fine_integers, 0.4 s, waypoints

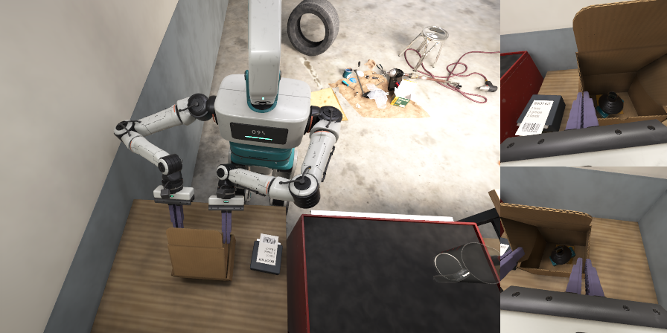R 479 -253 208, 62 6 -78, 7 -100 -3, 8. L 486 -70 173, 83 11 -55, 16 -99 4, 2. Base. Camera 636 69 1058, -47 -10 -88, -17 99 -3
47945,-25271,20849,-29209,-910,-10154,785,48557,-7022,17260,-27191,-2507,-14640,190,0,0,0

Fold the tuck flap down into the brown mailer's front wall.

47046,-23225,30359,-28746,-3975,-9545,0,48586,-7026,17259,-27146,-2494,-14760,0,1,-2,1
